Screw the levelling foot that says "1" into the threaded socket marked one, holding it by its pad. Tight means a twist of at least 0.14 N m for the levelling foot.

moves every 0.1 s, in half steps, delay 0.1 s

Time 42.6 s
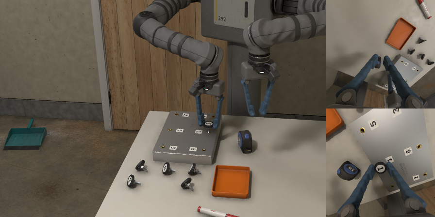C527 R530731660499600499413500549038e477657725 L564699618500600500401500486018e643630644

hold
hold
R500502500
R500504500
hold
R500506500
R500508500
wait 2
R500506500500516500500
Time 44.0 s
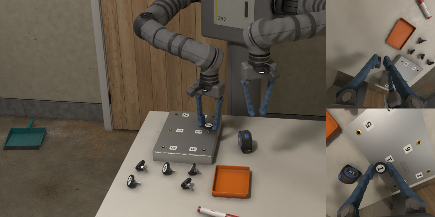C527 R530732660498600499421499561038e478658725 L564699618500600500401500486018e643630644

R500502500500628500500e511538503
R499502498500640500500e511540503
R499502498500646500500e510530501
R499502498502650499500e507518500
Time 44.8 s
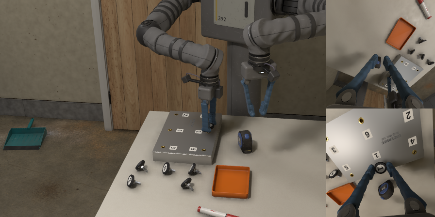C527 R530732660499600501552499586038e480666725 L564699618500600500401500486018e643630644

R497502499500650500500e499508503
R497502499500650500500e498508504
R498502501500648500500e496508505
R498502501500648500500e496506505
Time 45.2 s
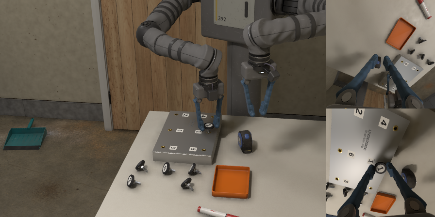C527 R530732659500600502598499520038e480667726 L564699618500600500401500486018e643630644

R498500501500648500500e494504506
R498500501500650500500e493500504
R498502501500650500500e494504506
R498502501500650500500e494504506
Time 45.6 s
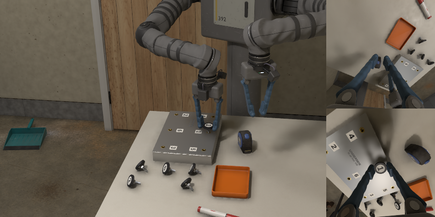C527 R529732660501600501582499442038e479667727 L564699618500600500401500486018e643630644

R499502503500648500500e493502504
R499502503500648500500e493500504
R499502503500648500500e495504503
R501502502500650500500e497502502
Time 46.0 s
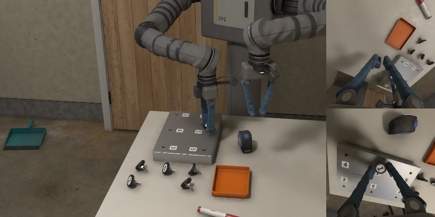C527 R529732660502600499514499401038e478668727 L564699618500600500401500486018e643630644

R501502502500650500500e502512503
R501502502500650500500
R501502502500642500500
R501500502500604500500
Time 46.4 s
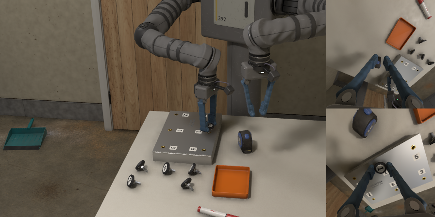C527 R529732660501600498437499423038e478669728 L564699618500600500401500486018e643630644

hold
hold
R500500500500508500500
hold
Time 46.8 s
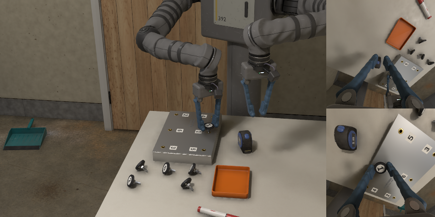C527 R529732660500600498410499457038e479672728 L564699618500600500401500486018e643630644

hold
R499500498500490500511
R501498497500474500500
R501498497500436500500
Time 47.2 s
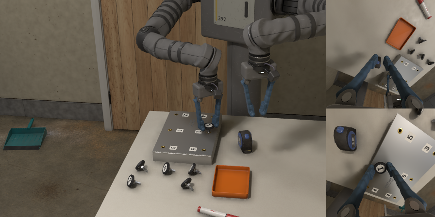C527 R529732660500600498409499458038e479672728 L564699618500600500401500486018e643630644

R501498497500398500500
R501498497500370500500
R500498500500356500500
R500498500500352500500
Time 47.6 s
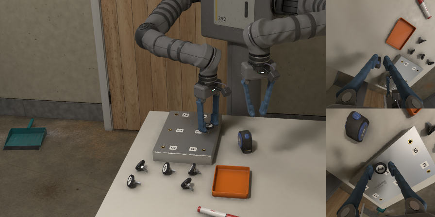C527 R529732660500600499437499422049e478668727 L564699618500600500401500486018e643630644

R500498500501350502500
R500500500501350502500
R500500500500348500500e500464493
R500500500502348499500e500468493
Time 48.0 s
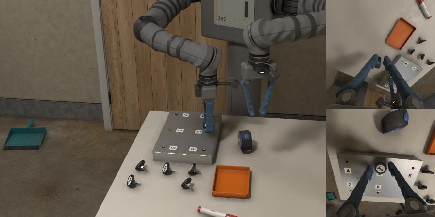C527 R530732660500600499514499401049e478660726 L564699618500600500401500486018e643630644

R500500500500348500500
R500500500500350500500
R500498500500350500500
R500498500500350500500
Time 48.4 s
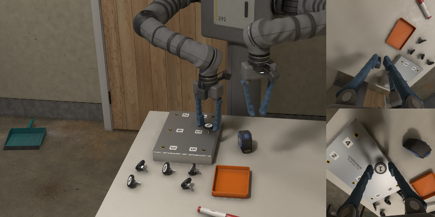C527 R530732660500600500583500444049e478655724 L564699618500600500401500486018e643630644

R500498500500348500500
R500500500502348499500
R500500500502348499500
R499500498502350499500
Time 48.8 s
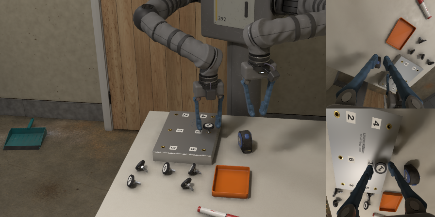C527 R529732660500600500599500514049e479649723 L564699618500600500401500486018e643630644

R500500500499350498500e503480498
R500500500499350498500e502482499
R500500500499348498500e502482499
R500500500500348500500e505478497
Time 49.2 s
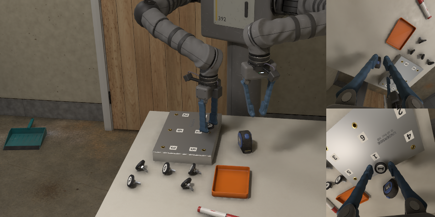C527 R530732660500600501548500588049e480645723 L564699618500600500401500486018e643630644

R500500500500348500500e505478497
R500498500500350500500e505480497
R500500500500350500500
R500500500500350500500
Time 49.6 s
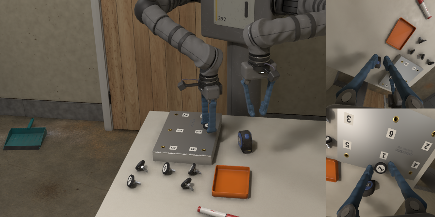C527 R530732660499600500467500594049e480642722 L564699618500600500401500486018e643630644

R500500500500356500500
R500500500500394500500
hold
hold
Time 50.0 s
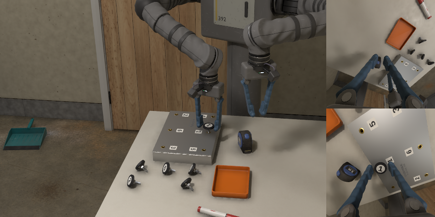C527 R530732660500600499410500544049e481639722 L564699618500600500401500486018e643630644

R500500500500492500500
hold
hold
R500500500500510500482
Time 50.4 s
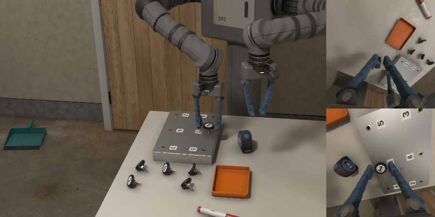C527 R530732660500600499406500534049e481638722 L564699618500600500401500486018e643630644

R500500500500526500500
R500500500500562500500
R498500501500600500500
R498500501500628500500
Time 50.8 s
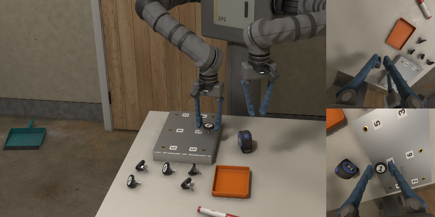C527 R530732660500600499409500541049e481639722 L564699618500600500401500486018e643630644

R500500500500642500500
R500500500502646499500e497524502
R500500500502648499500e495526503
R500500500500648500490e495526503
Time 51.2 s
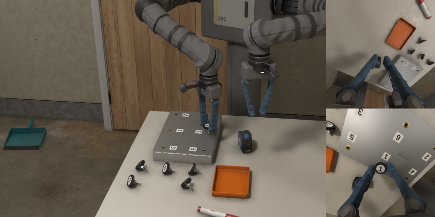C527 R529732660499600500455500589038e480641722 L564699618500600500401500486018e643630644

R500500500500648500500
R500500500500648500500
R498500501500648500500
R498500501500648500500
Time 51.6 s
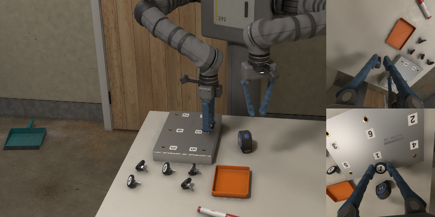C527 R529732660499600500543500590038e479645723 L564699618500600500401500486018e643630644

R498500501500648500500
R500500500500648500500
R500500500500648500500e494534506
R500500500500648500500
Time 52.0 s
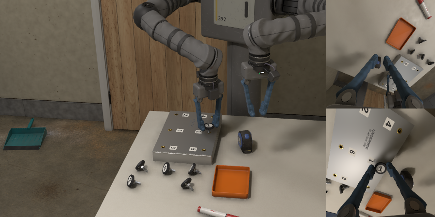C527 R530732660500600500595500530038e479648723 L564699618500600500401500486018e643630644

R498500501500648500500
R498500501500648500500
R498500501500648500500
R498500501500648500500
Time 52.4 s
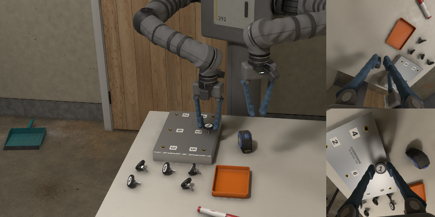C527 R530732660500600500587500451038e478654724 L564699618500600500401500486018e643630644

R498500501500648500500
R498500501500648500500e501542509
R498500501500648500500
R500500500500648500500
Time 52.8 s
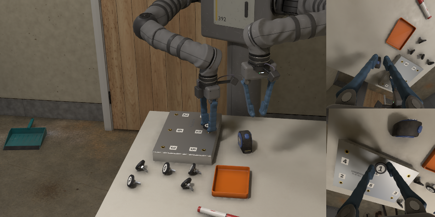C527 R530732660500600500525500403038e478659725 L564699618500600500401500486018e643630644

R500500500500648500500
R500500500500648500500
R500500500499640498500
R500500500499602498500
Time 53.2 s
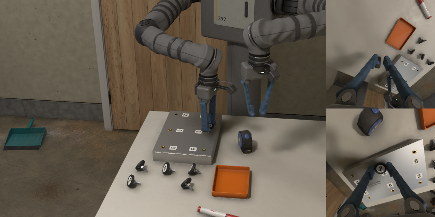C527 R530732660500600500446500416038e479666726 L564699618500600500401500486018e643630644

hold
R500500500500524500500
hold
hold
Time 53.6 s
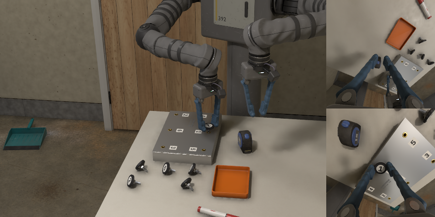C527 R529732660500600499416500446038e479669727 L564699618500600500401500486018e643630644

hold
R500500500500490500511
R500500500500474500500
R500500500500438500500
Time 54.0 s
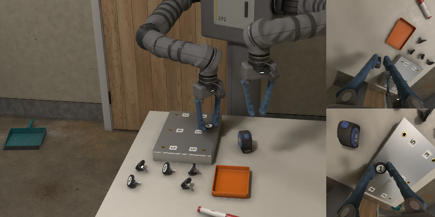C527 R529732660500600499415500447038e479669727 L564699618500600500401500486018e643630644

R500500500500402500500
R498500501500376500500
R498500501500364500500e492468495
R500500500500360500500
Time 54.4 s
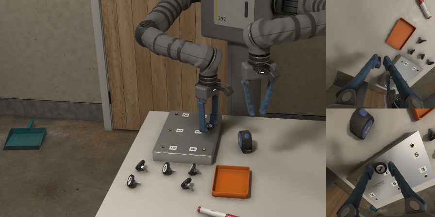C527 R530732660500600499446500416049e478665726 L564699618500600500401500486018e643630644

R500500500500358500500
R500500500500358500500
R500500500500358500500
R500500500502356499500
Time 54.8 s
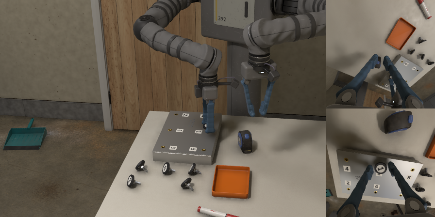C527 R529732660500600500521500402049e478660725 L564699618500600500401500486018e643630644

R500498500502356499500
R500498500501356497500
R500500500499358498500
R500500500499358498500e502474496
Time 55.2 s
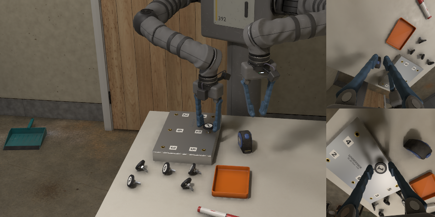C527 R529732660500600501584500446049e478654724 L564699618500600500401500486018e643630644

R500500500500358500500e504476495
R500498500500356500500
R500500500500356500500
R500500500500356500500
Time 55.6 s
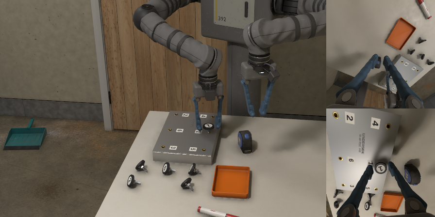C527 R529732660500600501598500522049e478649723 L564699618500600500401500486018e643630644

R500500500500356500500
R500500500500358500500
R499500498500358500500
R500500500502358499500
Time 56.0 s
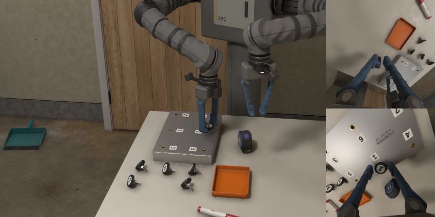C527 R529732660499600500561500579049e480645723 L564699618500600500401500486018e643630644

R500500500502356499500
R500500500502356499500
R500500500500356500500e502488499
R500498500500356500500
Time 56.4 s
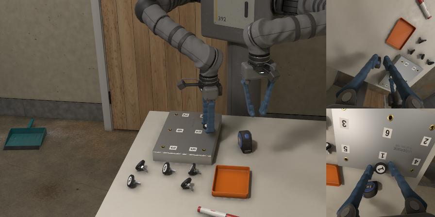C527 R529732660499600500477499597049e481641722 L564699618500600500401500486018e643630644

R500500500500358500500
R500500500500358500500
R502500499500364500500
R500500500500400500500
